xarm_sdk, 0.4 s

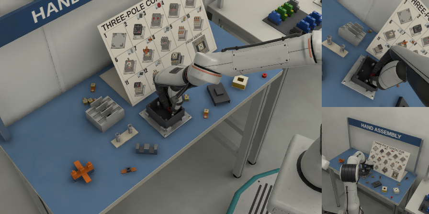R 588 65 38, -4 2 -100, 93 -36 -4, 2, tips 22 49 177, 23 82 178, 9 62 103, -14 57 92, -30 56 83. Base. Camera 230 835 1115, 28 -55 -79, -89 -45 0
arm.set_servo_cartesian([587.9, 65.3, 37.9, -177.5, -0.1, 68.9])
arm.set_gripper_position(12)
arm.move_thumb(22.1, 49.0, 177.0)
arm.move_index(22.5, 82.3, 178.5)
arm.move_middle(9.0, 62.0, 103.1)
arm.move_ring(-14.0, 56.9, 91.7)
arm.move_little(-30.3, 55.9, 82.6)
base.move(0.0, 0.0, 0.0)

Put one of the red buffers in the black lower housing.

arm.set_servo_cartesian([587.8, 65.2, 37.7, -177.5, -0.1, 68.9])
arm.set_gripper_position(49)
arm.move_thumb(21.4, 44.7, 177.0)
arm.move_index(21.7, 86.4, 178.3)
arm.move_middle(9.0, 61.9, 102.9)
arm.move_ring(-14.0, 57.0, 91.5)
arm.move_little(-29.5, 55.9, 83.3)
base.move(0.0, -0.1, 0.0)
